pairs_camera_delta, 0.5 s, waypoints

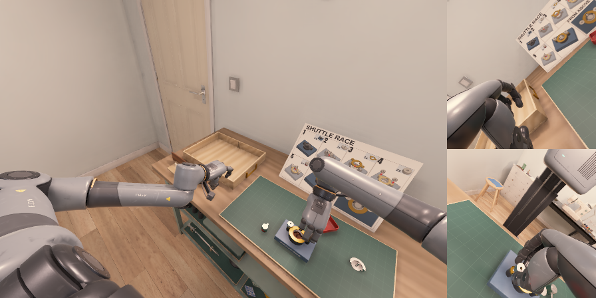R 291 283 565, 0 82 58, -62 45 -64, 13, tips 17 31 123, 25 60 125, 6 60 124, -14 43 57. L -9 131 708, 12 58 81, -64 66 -38, 20, tips 17 -21 108, 26 -72 109, 6 -44 75, -13 -40 66. Camera 1440, 0 -82 -57

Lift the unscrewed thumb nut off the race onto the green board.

R: position x=+1 y=+1 z=-2 rotation rx=+0.0 ry=+0.1 rz=+0.0 grip=-13 thumb thumb_x=+0 thumb_y=+4 thumb_z=-1 index index_x=+0 index_y=-2 index_z=-1 middle middle_x=+0 middle_y=-2 middle_z=-1 ring ring_x=+0 ring_y=-2 ring_z=+3 | L: position x=+1 y=+0 z=+0 grip=+1 thumb thumb_x=+0 thumb_y=+0 thumb_z=+0 index index_x=+0 index_y=+0 index_z=+0 middle middle_x=+0 middle_y=+0 middle_z=+0 ring ring_x=+0 ring_y=+0 ring_z=+0
